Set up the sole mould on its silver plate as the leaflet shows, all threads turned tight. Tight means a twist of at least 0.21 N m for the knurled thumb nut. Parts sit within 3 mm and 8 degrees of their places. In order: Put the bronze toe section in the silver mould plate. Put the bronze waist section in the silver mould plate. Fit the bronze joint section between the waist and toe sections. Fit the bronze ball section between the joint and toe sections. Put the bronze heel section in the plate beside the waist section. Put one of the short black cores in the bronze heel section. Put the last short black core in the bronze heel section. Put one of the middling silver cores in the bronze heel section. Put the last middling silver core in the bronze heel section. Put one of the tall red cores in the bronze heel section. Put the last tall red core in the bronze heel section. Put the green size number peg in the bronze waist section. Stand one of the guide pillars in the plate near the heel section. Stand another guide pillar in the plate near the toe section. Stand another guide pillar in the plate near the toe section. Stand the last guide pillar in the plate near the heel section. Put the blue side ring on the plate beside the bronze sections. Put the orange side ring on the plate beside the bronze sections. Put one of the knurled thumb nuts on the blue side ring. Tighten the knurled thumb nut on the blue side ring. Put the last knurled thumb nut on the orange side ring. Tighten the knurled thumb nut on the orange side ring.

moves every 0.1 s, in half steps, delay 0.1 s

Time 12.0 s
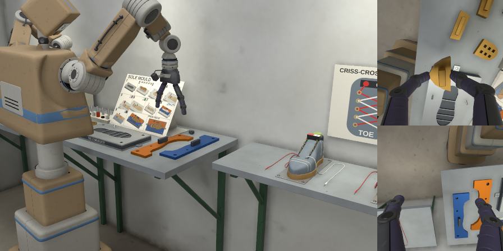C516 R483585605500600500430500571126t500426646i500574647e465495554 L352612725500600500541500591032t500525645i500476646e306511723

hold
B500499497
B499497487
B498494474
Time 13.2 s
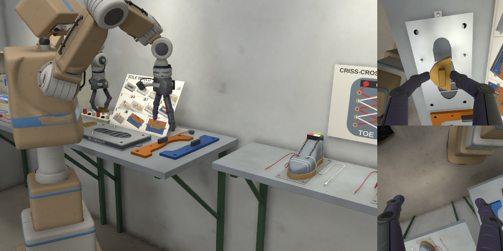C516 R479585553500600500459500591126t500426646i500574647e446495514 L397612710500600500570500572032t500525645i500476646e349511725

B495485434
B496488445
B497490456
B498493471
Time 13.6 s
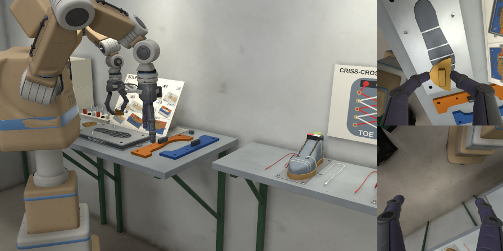C516 R470585528500600500476500597126t500426646i500574647e429495495 L417612697500600500581500558032t500525645i500476646e374511720

B499496484
hold
hold
hold
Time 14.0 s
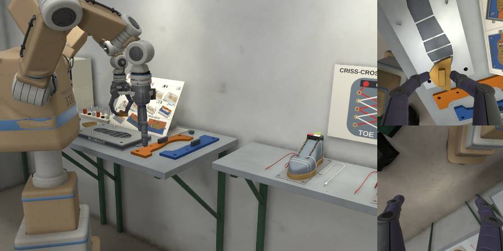C516 R467585522500600500480500598126t500426646i500574647e424495490 L421612694500600500584500555032t500525645i500476646e382511718

hold
hold
L500500498500484500500
L502504498500468500500
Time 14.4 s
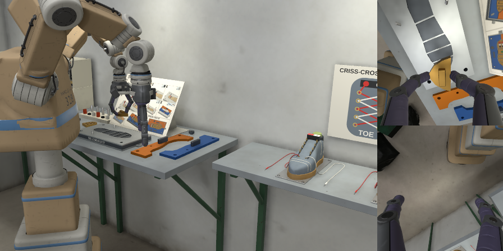C516 R467585523500600500480500598126t500426646i500574647e424495490 L421612694500600500583500556032t500525645i500476646e382511718

L502508496500462500500
L502508496500462500500
L502508496500462500500
L502506498500462500500
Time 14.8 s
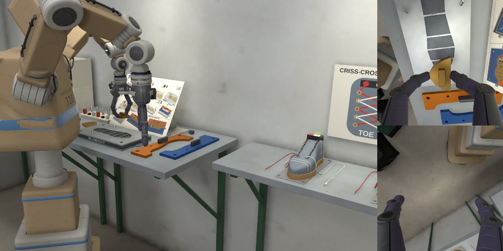C516 R467585523500600500480500598126t500426646i500574647e424495490 L422614694500600500565500576032t500525645i500476646e384512718

L502506498500462500500
L504506496500462498500
L504508496500462498500
L502508496500462500500
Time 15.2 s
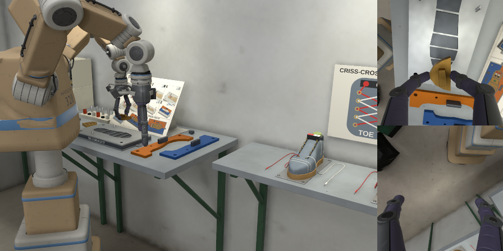C516 R467585523500600500480500598126t500426646i500574647e424495490 L423617693500600500541500591032t500525645i500476646e385513718

L502508498500462500500
L502508498500462500500
L502508496500462500500
L502508496500462500500
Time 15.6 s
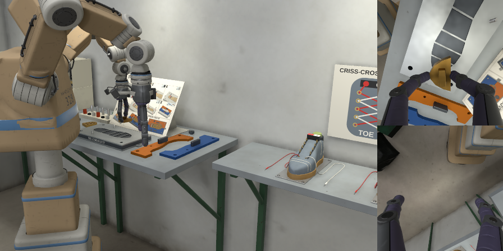C516 R467585523500600500480500598126t500426646i500574647e424495490 L424619693500600500514500599032t500525645i500476646e388515718

L502508496500462500500
L502508498500462500500
L502508498500462500500
L502510498500462498500
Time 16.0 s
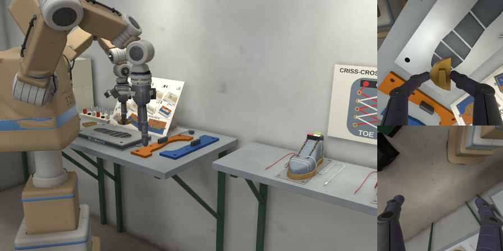C516 R467585523500600500480500598126t500426646i500574647e424495490 L425622692500600500483500599032t500525645i500476646e391517717

L502510496500462498500
L502510496500462500500
L504508496500462500500
L502510498500462500500
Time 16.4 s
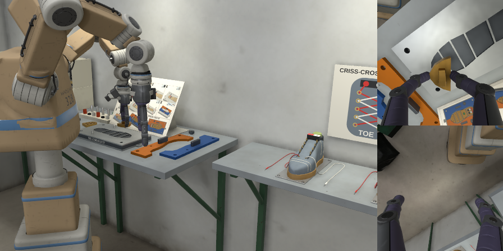C516 R467585523500600500480500598126t500426646i500574647e424495490 L426625692500600500457500590032t500525645i500476646e393519717

L502510498500462500500
L502512496500462500500
L504514496500462500500
L502516498500462500500
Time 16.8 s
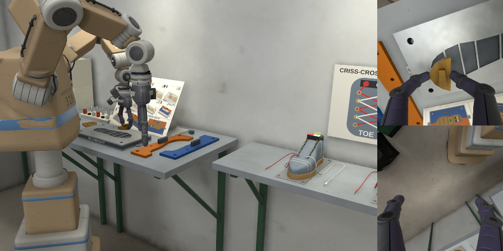C516 R467585523500600500480500598126t500426646i500574647e424495490 L427629691500600500434500575032t500525645i500476646e396521717

L502520498500468498500
L500522498500476498500
L498514498500488500500
hold
